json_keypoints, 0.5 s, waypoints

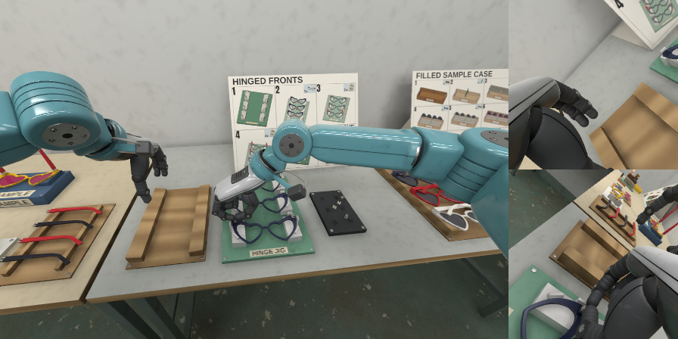R 522 -31 38, -2 6 -100, 18 98 5, 0, tips 18 37 106, 20 52 108, 7 45 63. L 593 130 113, -1 0 -100, -99 17 1, 71, tips 15 -4 124, 21 -90 126, 4 -90 126. Base. Camera 228 -17 393, 79 -16 -60, -20 -98 0
{"right": {"points": [523.8, -37.5, 157.3, 520.2, -40.5, 37.0, 523.7, -20.8, 38.0], "thumb": [17.8, 37.0, 106.2], "index": [19.6, 51.6, 108.2], "middle": [6.6, 44.6, 62.7]}, "left": {"points": [594.3, 129.6, 233.3, 548.6, 137.4, 113.7, 637.8, 122.3, 112.8], "thumb": [14.9, -4.1, 124.4], "index": [21.1, -89.7, 125.7], "middle": [3.7, -89.6, 125.7]}, "base": [0.0, 0.0, 0.000]}

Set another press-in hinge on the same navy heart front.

{"right": {"points": [524.0, -37.4, 155.2, 520.4, -40.4, 34.9, 523.9, -20.7, 35.9], "thumb": [17.7, 36.0, 106.2], "index": [19.3, 52.7, 108.1], "middle": [6.6, 44.7, 62.7]}, "left": {"points": [594.5, 129.4, 233.1, 549.0, 137.2, 113.6, 637.7, 122.2, 112.7], "thumb": [14.9, -4.0, 124.4], "index": [21.1, -89.9, 125.7], "middle": [3.7, -89.8, 125.7]}, "base": [-0.1, -0.7, 0.000]}
